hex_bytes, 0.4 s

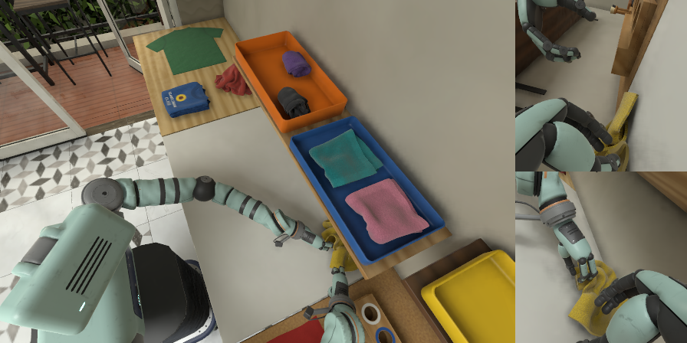R 240 811 80, 9 99 13, 37 -16 92, 44, tips 13 11 105, 18 67 105, 3 68 105. L 252 884 217, 65 75 12, -65 47 60, 13, tips 13 -28 103, 18 -52 105, 3 -54 105. Base. Camera 1696, 1 86 51, 100 -1 0

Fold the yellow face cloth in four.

80080080080080080075680080080080080080080080080079B7AE89C7E8803811C8980080080080080D7FE800800800800800800
